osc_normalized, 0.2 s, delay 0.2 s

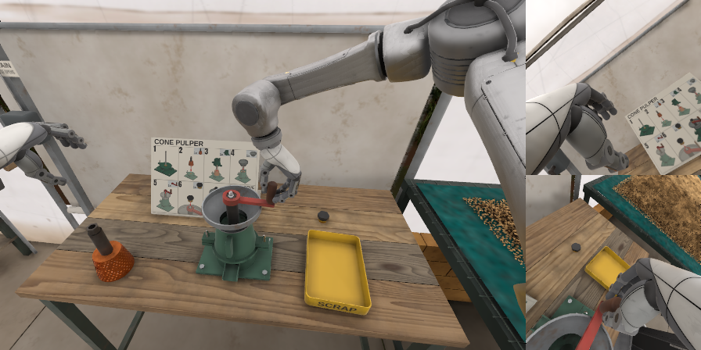R 604 -106 1148, 8 32 -95, -23 -92 -33, 19, tips 16 33 134, 25 68 136, 6 68 135, -11 63 132. L 631 336 1262, 54 -15 -83, -80 21 -56, 69, tips 12 -8 134, 25 -94 136, 6 -94 135, -11 -95 131. Base. Head -9 36. Camera 143 -12 1537, 80 -12 -58, -15 -99 0

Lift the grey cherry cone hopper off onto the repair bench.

[0.000, 0.002, 0.099, -0.014, 0.008, -0.001, 0.92, 0.000, 0.000, 0.000, 0.000, 0.000, 0.000, 0.000, -0.006, -0.003, 0.000, 0.000, 0.000, -0.065, -0.218, -0.117, -0.008, -0.008, -0.155, 0.13, 0.009, -0.033, 0.000, 0.000, 0.022, 0.000, 0.000, 0.021, 0.000, 0.000, 0.022, 0.000, 0.000, 0.000, 0.000, 0.000, 0.000]
